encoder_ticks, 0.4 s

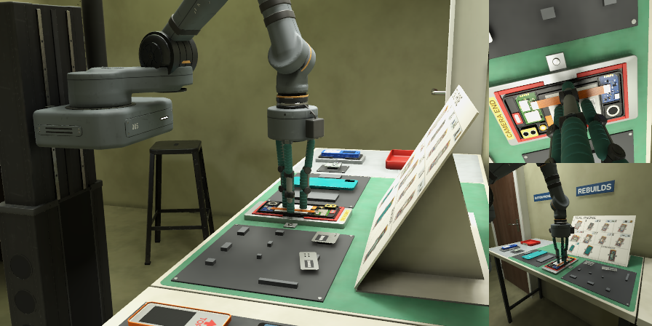R joints -37 51 39 121 -6 23 40, 497 15 30, 0 0 -100, -86 -51 0, 26. Torso joints 807. Base. Camera 781 -1026 358, -34 91 -22, 94 34 -3
1629,2629,2491,3425,1980,2309,2501,26,807,0,0,2048

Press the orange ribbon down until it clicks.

1630,2628,2482,3427,1977,2318,2498,26,807,0,0,2048
